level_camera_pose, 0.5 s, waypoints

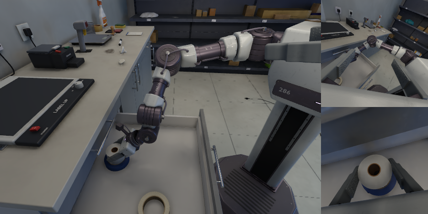R -220 604 470, -76 64 8, 10 0 100, 74. L 215 77 266, -43 29 86, 88 -9 47, 104. Camera 666, -1 60 80, 100 1 0
R445651368424564508510500600074 L554519317457529586588491547104

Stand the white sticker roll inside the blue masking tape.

R445654368424565505506500600065 L554519317457529585588491547104
